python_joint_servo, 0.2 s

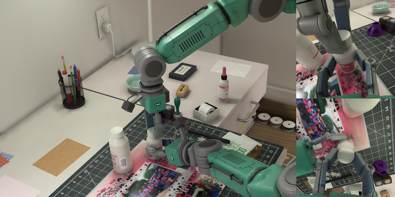R joints 102 -23 -2 38 8 -63 171, 661 -41 94, 1 2 -100, 45 -89 -1, 36. L joints 66 18 81 77 -19 18 96, 657 -34 42, 67 -66 -34, -71 -71 0, 43. Torso joints 295. Camera 590 982 851, 7 -84 -53, -100 -3 -7
right.servo_j([1.786, -0.394, -0.030, 0.661, 0.139, -1.093, 2.991])
right.gripper.move(0.036)
left.servo_j([1.160, 0.321, 1.408, 1.337, -0.331, 0.307, 1.680])
left.gripper.move(0.043)
torso.move(0.295)

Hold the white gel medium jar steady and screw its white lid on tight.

right.servo_j([1.792, -0.399, -0.034, 0.675, 0.139, -1.080, 3.011])
right.gripper.move(0.056)
left.servo_j([1.160, 0.319, 1.405, 1.345, -0.323, 0.332, 1.681])
left.gripper.move(0.066)
